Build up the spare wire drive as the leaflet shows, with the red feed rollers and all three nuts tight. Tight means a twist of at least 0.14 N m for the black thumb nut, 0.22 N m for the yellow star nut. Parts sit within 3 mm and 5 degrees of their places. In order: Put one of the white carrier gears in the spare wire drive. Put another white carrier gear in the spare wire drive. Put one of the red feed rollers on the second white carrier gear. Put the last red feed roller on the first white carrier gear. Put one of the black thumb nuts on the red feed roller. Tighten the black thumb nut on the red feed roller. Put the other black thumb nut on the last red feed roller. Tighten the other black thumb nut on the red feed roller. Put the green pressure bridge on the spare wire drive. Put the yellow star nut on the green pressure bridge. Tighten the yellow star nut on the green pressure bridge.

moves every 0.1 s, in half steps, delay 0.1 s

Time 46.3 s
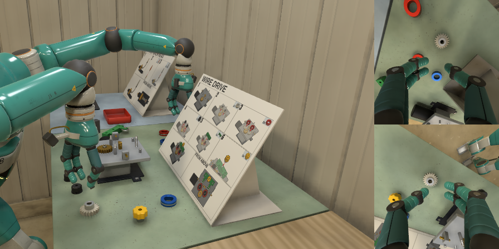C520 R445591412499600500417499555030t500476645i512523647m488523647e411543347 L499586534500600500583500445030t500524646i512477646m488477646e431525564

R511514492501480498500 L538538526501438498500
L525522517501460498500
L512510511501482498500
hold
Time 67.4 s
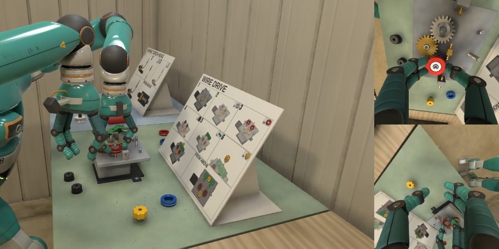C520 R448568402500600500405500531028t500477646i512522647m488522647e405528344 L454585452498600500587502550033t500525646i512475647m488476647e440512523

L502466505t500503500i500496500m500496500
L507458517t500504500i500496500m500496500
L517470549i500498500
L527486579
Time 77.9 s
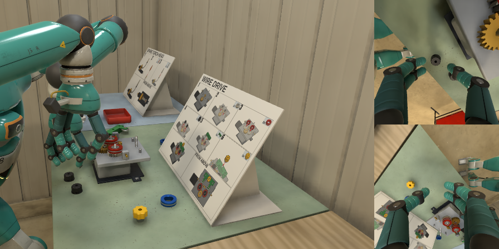C520 R448568402500600500405500531028t500477646i512522647m488522647e405528344 L423596446500600500596500471041t500530646i512472646m488471647e441514514

L498506499
hold
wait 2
L503508499t500498499i500501500m500502499
L503518499t500494499i500503500m500505499
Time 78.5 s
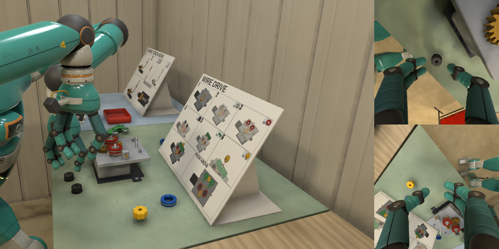C520 R448568402500600500405500531028t500477646i512522647m488522647e405528344 L422598445500600500595500468041t500530646i512472646m488471647e442516513

L503520499t500499500i500501500m500502500
L500520500t500495499i500503499m500504499
L500520500t500499500i500502500m500501500
L500516500t500497500i500502500m500502500
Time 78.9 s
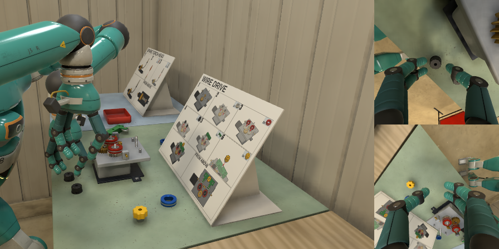C520 R448568402500600500405500531028t500477646i512522647m488522647e405528344 L423602445500600500595500469035t500526645i512474646m488474646e443518512

L500510500t500494498i500505499m500505499
Lt500499500i500501500m500501500
Lt500502501m500499501
hold
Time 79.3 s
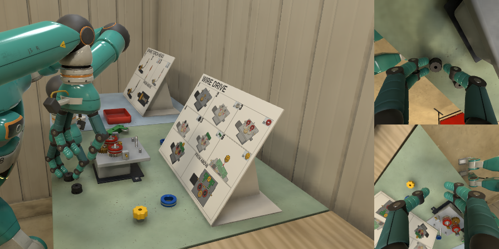C520 R448568402500600500405500531028t500477646i512522647m488522647e405528344 L423604445500600500595500469030t500524645i512476646m488477647e443519511

Lt500503501i500499501
Lm500499500
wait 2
L502502501t500495500i500505500m500506500
hold
L502502501t500495500i500506500
Lt500495500i500506500m500506500
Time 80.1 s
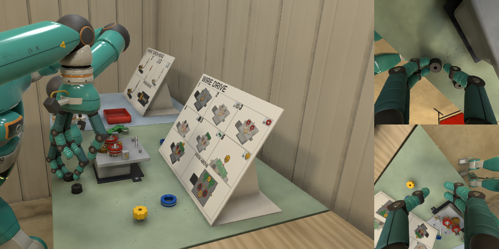C520 R448568402500600500405500531028t500477646i512522647m488522647e405528344 L423605445500600500595500468025t500521646i512479647m488480647e443520512

Lt500495500i500506500m500506500
Lt500495500i500506500m500506500
Lt500500499i500503500m500501500
Lt500496498i500503498m500504498
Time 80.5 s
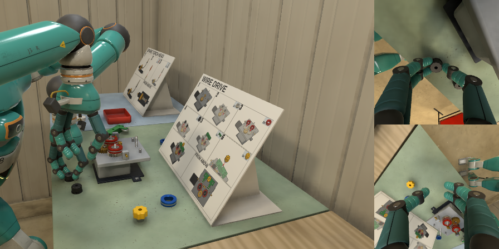C520 R447568402500600500405500531028t500477646i512522647m488522647e405528344 L423605445500600500595500469018t500519646i512484647m488483648e443520512

Lt500491497i500505498m500507497
Lt500490497i500506498m500508497
L500498500t500492498i500504499m500506498
L500492500i500505498
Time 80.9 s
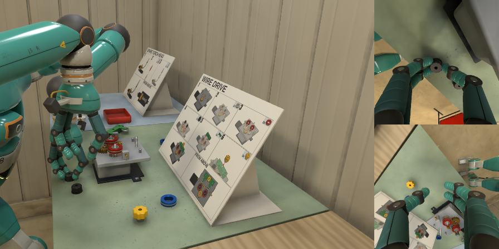C520 R448568402500600500405500531028t500477646i512522647m488522647e405528344 L423605446500600500595500469016t500518645i512485647m488484647e443520512

L500480500500494500500
L502468501500484500500t500493497
L511452510502462501500
L521438520502436501500e481452533
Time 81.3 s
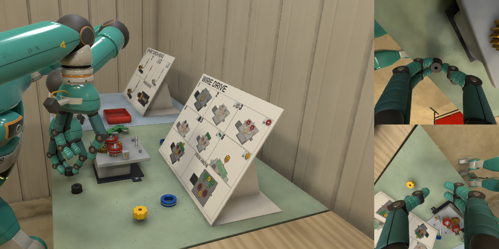C520 R448568402500600500405500531028t500477646i512522647m488522647e405528344 L424599446500600500597500478016t500518646i512485647m488484647e442517513

L536428532500414500500
L548426542501400498500
L559430552503396499500t500491497i500506498m500507497
L562442559502396501500t500490497m500508497
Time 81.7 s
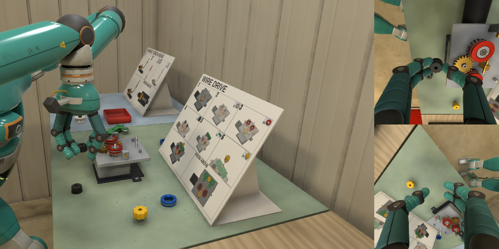C520 R447567402500600500405500531028t500477646i512522647m488522647e405529344 L432584454500600500590500544016t500518645i512485647m488484647e438507523

L562460559500404500500i500507497e474474554
L557476551501416498500
L542494537503438499500t500490496
L528510525503460499500
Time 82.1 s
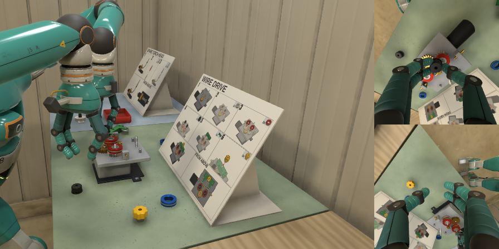C520 R447567402500600500405500531028t500477646i512522647m488522647e405528344 L445576465500600500542500591016t500518645i512485646m488484647e432501535

L514508512501482498500t500493498i500504499m500506498
hold
L500500500500500500500
Lt500493497
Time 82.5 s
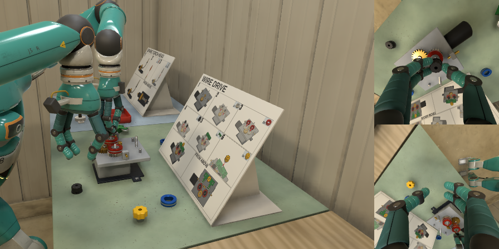C520 R447568402500600500405500531028t500477646i512522647m488522647e405528344 L448577468500600501530500595016t500518646i512485646m488484647e432501537

hold
hold
hold
L498502499t500492497i500506498m500507498
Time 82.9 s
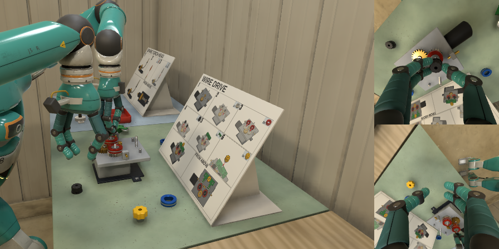C520 R448568402500600500405500531028t500477646i512522647m488522647e405528344 L448577468500600501530500595016t500518645i512485647m488484647e432502537

L496504498
L494506499498500499500
L496508500
L498508499
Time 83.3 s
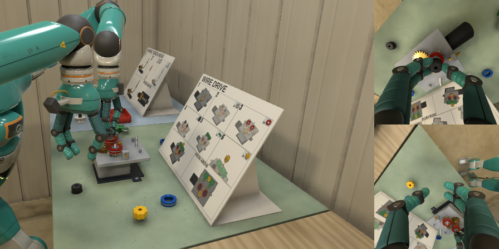C520 R448568402500600500405500531028t500477646i512522647m488522647e405528344 L447578467500600500530500595016t500517645i512485646m488484647e432502537

L500508500
L500510500
L500510500
L500508500
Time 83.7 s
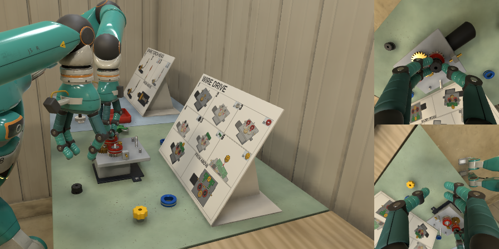C520 R448568402500600500405500531028t500477646i512522647m488522647e405528344 L447580467500600500530500595016t500517645i512485646m488484647e433502537

L500508500
L500506500
L500504500t500491497i500506498m500507498
L500500500t500490496m500508497
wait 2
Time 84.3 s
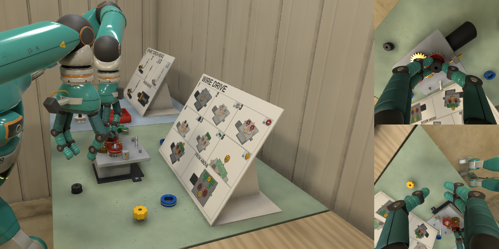C520 R448568402500600500405500531028t500477646i512522647m488522647e405528344 L447581467500600500530500595016t500518645i512485646m488485647e433503537

Li500507498
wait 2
L500500500500524500500t500489496
L500500500500550500500t500488496i500508497m500509497
L499500497499576502500
L499502497499598502500
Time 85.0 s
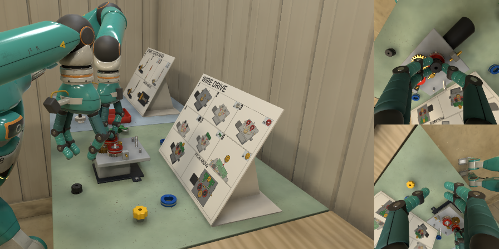C520 R448568402500600500405500531028t500477646i512522647m488522647e405528344 L447581467500600500547500588016t500518645i512485646m488485647e434504538

L498502499500608500500
L498500499500608500500e508516502
L498502499500608500500
L496502498500610500500
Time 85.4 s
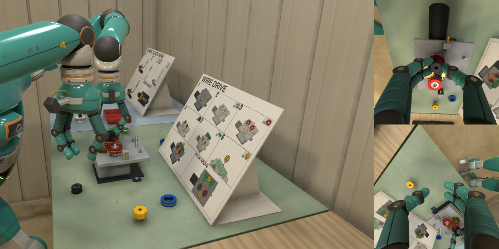C520 R448568402500600500405500531028t500477646i512522647m488522647e405528344 L447581467500600500595500530016t500518645i512486646m488485647e436509539

L496500498500610500500
L496502498500610500500e506516501
L496502500499610502500
L496500500502610501500
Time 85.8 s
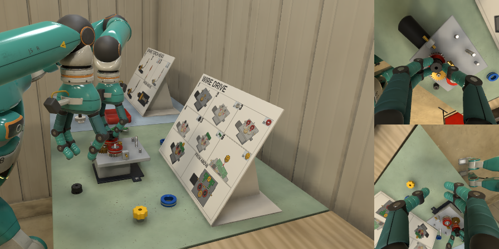C520 R448568402500600500405500531028t500477646i512522647m488522647e405528344 L447581467500600499586499449015t500518645i512486646m488485646e438513540

L497502501500608500500
L497502501499608502500e506516501
L497502501500610500500
L497502501500610500500
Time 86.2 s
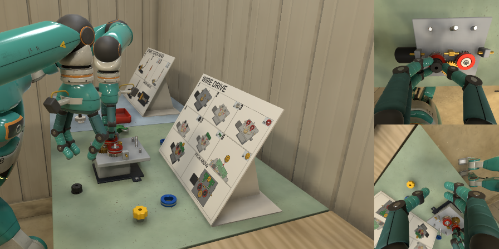C520 R448567402500600500405500531028t500477646i512522647m488522647e405528344 L447581467500600499521499402015t500518646i512486646m488485647e439518541

L496502503500610500500
L497502501500608500500e504514500
L497502501502608501500
L499502502502610501500
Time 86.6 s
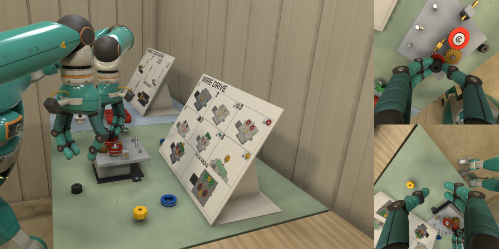C520 R448568402500600500405500531028t500477646i512522647m488522647e405528344 L447581467500600499442500419015t500518645i512485646m488485647e441521541

L499502502499610502500
L499502502499608502500e503514504
L499502502500608500500
L499502502500610500500
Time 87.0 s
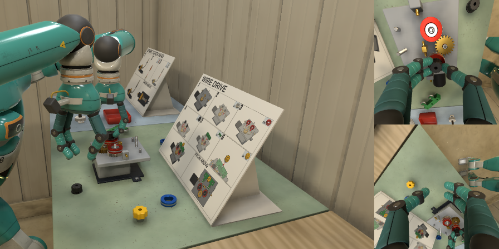C520 R448568402500600500405500531028t500477646i512522647m488522647e405528344 L447581467500600500401500488015t500517645i512485646m488485647e442525541

L500502500500610500500e504514502
L500502500500610500500t500488495
L500502500499610502500
L501502498499602502500e503510499
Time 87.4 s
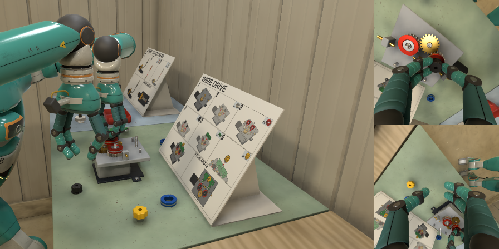C520 R447568402500600500405500531028t500477646i512522647m488522647e405528344 L447581468500600500425500566015t500517645i512485646m488485647e443528541

L501502498500562500500
L499502497500522500500
hold
hold
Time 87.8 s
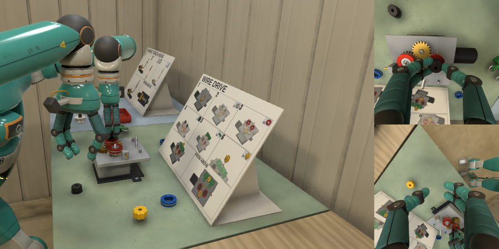C520 R447568402500600500405500531028t500477646i512522647m488522647e405528344 L447581468500600500464500593015t500517645i512485646m488485647e443530541

L500500500500500500500
hold
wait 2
L501500498500488500500t500490496i500507498m500508498
L499502497500472500500t500496498i500503499m500503499
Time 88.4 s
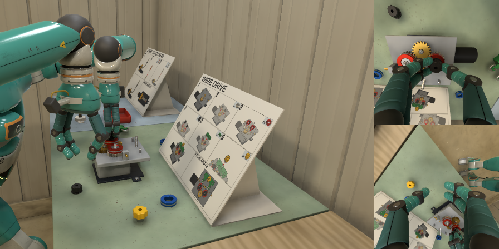C520 R448568402500600500405500531028t500477646i512522647m488522647e405528344 L447581468500600500464500593015t500517645i512485646m488485647e443530541

L499502497500440500500t500501500i500499500m500499500
L498502499500406500500t500502500i500498500m500498500
L500502500500390500500t500502500i500496500m500497500e496482500
L500500500502388501500t500503500i500496500m500497500
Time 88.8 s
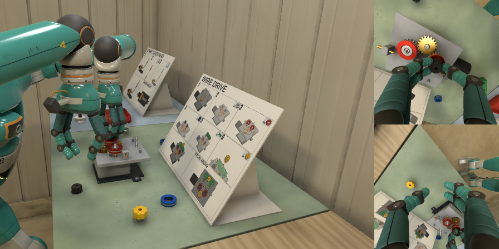C520 R447568402500600500405500531028t500477646i512522647m488522647e405528344 L447582467500600500421500561019t500520645i512484646m488483647e443529541

L500498500502388501500
L500500500501388498500t500501500i500498500e495482502
L500500500501388498500m500498500
L500500500500388500500i500499500
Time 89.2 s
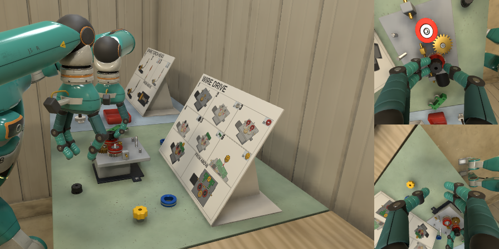C520 R448567402500600500405500531028t500477646i512522647m488522647e405528344 L447581467500600500402500480025t500522645i512481646m488480647e442525541

L500500500500388500500i500499500e494480499
L500500500501388498500
L500500500501390498500
L500500500500390500500
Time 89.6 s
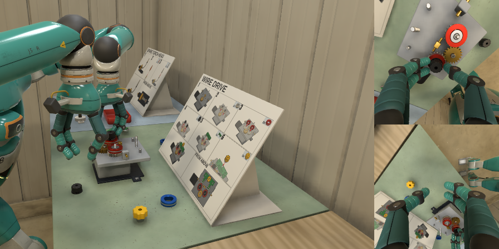C520 R447568402500600500405500531028t500477646i512522647m488522647e405528344 L447582467500600500450500413026t500522645i512480646m488479647e441521541

L502500501500388500500e492478498
L503500499500388500500
L501498498500388500500
L500498500500388500500
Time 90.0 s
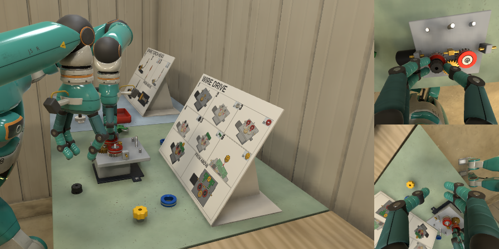C520 R447568402500600500405500531028t500477646i512522647m488522647e405529344 L447582467500600500532500405026t500522646i512480646m488479647e439517541

L501500503503388499500e492478498
L500500500501388498500
L501500498500388500500
L500500500500388500500e491478495
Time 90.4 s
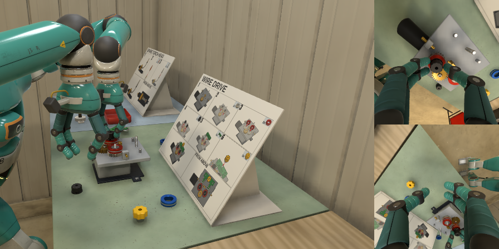C520 R447567402500600500405500531028t500477646i512522647m488522647e405528344 L447581467500600500593500462026t500522646i512480646m488479647e438513540

L501500503500388500500
L499500502500390500500
L499500502500390500500e489476490
L500500500501396498500
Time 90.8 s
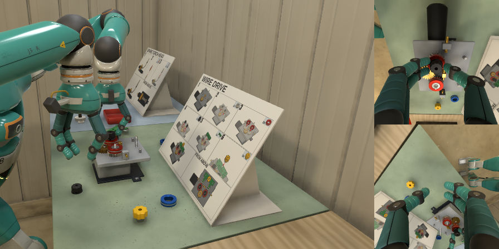C520 R447568402500600500405500531028t500477646i512522647m488522647e405528344 L447582468500600500589501545026t500522646i512480646m488479647e436509539

L500500500500436500500
L500500500500478500500
hold
hold
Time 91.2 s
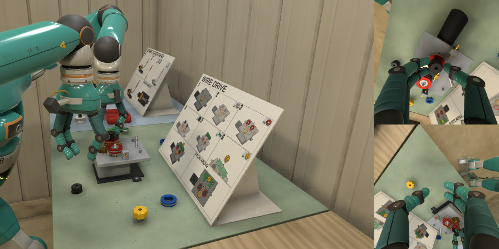C520 R448568402500600500405500531028t500477646i512522647m488522647e405528344 L447581467500600500565500576026t500522646i512480646m488479647e434505538

L500500500500504500500t500496500i500503500m500505499
L500500500500510500500t500495500i500504500m500506499
L502500501500520500500t500495500i500504500m500506500
L502500501499536502500t500499500i500504500m500505500
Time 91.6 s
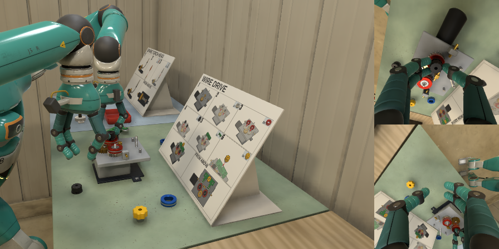C520 R447568402500600500405500531028t500477646i512522647m488522647e405528344 L447581468500600500569500572019t500519646i512482646m488483646e434506538

L500500500499568502500t500501500i500504500m500499500
L500500500500596500500t500497499i500501500m500502499
L500502500500608500500t500491497i500504498m500505498e507516504
L500502500500610500500t500487495i500506497m500509497
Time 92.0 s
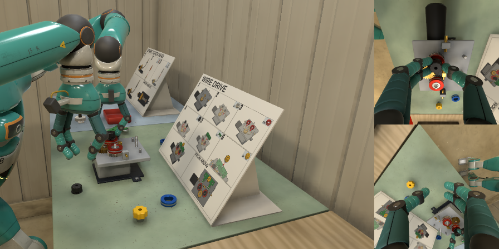C520 R448568402500600500405500531028t500477646i512522647m488522647e405528344 L447581467500600500597500523018t500518646i512484647m488483647e436509539

L498500499500610500500t500487495i500508497m500509497
L498500499500610500500m500509497
L498500499500610500500e507516499
L497500501500610500500
